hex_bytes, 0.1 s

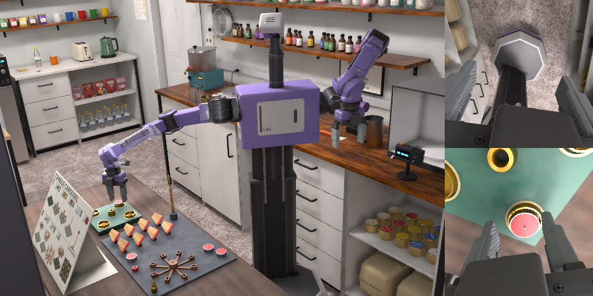R -514 922 1754, 1 100 1, -95 1 30, 51. L 414 630 1530, 0 100 0, -94 0 -34, 94. Base. Camera 987, -2 38 93, 100 7 0

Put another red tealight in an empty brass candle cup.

8F97567EB7FF8007B9752800800800800800800000800800800
